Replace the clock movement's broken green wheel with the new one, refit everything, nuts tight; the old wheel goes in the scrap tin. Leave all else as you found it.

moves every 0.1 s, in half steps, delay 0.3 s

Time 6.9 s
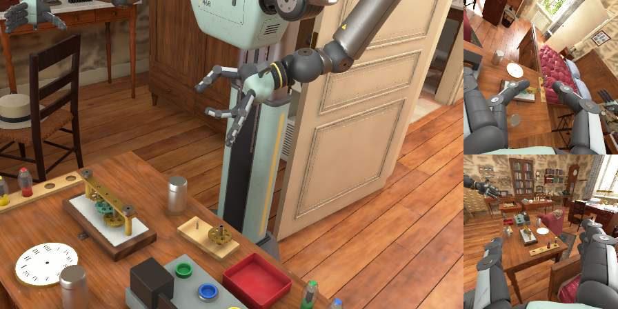C531 R365603582534507406406491466126t500425645i523574647m500574647r477574647e407601689 L496599472410530468456440567038t500529645i523397629m500473647r477397629e599513504

hold
hold
hold
L502500498
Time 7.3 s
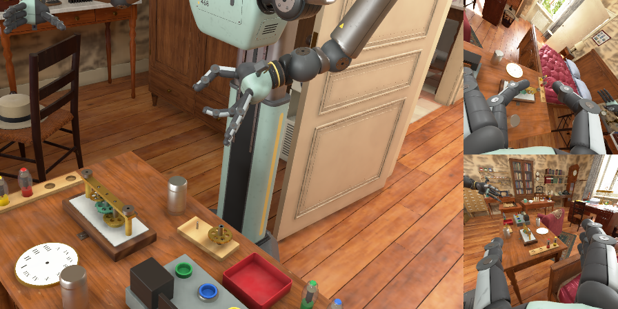C531 R365603582534507406407491466126t500425645i523574647m500574647r477574647e406601689 L496598472410529468456440567038t500529645i523397629m500473647r477397629e599513504

L505500495500498500500e508508501
L507500493502498502500e514512502
L508502489502498502500e516516502
L508504485502496502500e520520503
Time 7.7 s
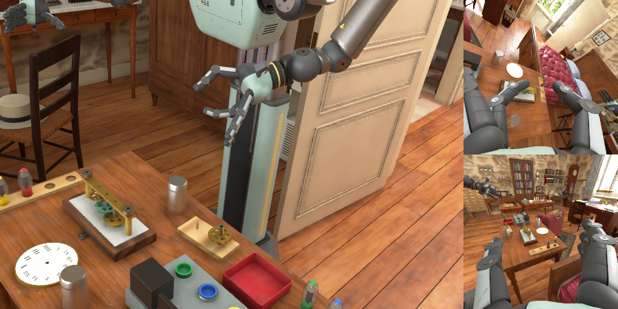C531 R364603582534507406406491466126t500425645i523574647m500574647r477574647e406601689 L496599472410530468456440567038t500529645i523397629m500473647r477397629e599513504

L508506485502496502500e522524503
L507506483502496502500e524528504
L507508481504496503500e526532502
L505508479503496505500e526538500
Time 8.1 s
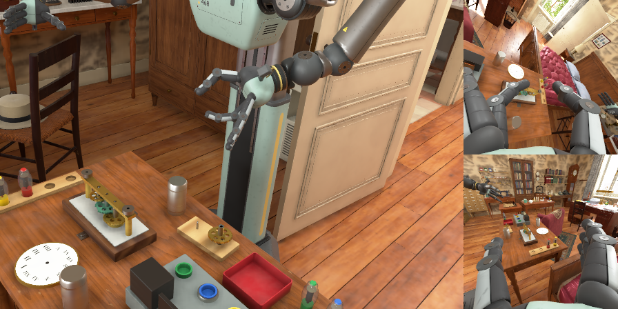C531 R365603582534507406406491466126t500425645i523574647m500574647r477574647e406602689 L497600469410528466456438565038t500529645i523397629m500473647r477397629e604518505

L503512480505496505500e528544500
L501516480506496503500e528548502
L497516479506498503500e524550500
L491518480507498505500e521554495
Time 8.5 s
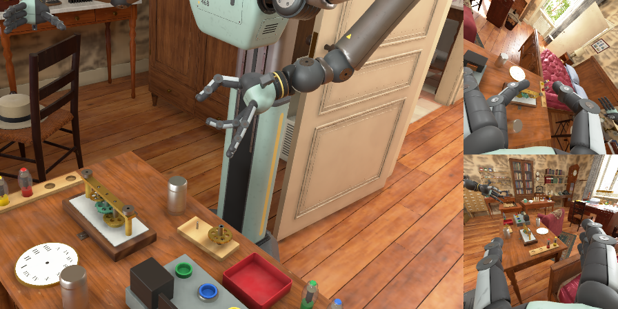C531 R365603582534507406407491466126t500425645i523574647m500574647r477574647e406601689 L498602464411527464456435562038t500529645i523397629m500473647r477397629e608523505

L485518481509498505500e517558493
L478520483510500503500e512562490
L472520486510502503500e502562484
L465522489510504503500e499564482
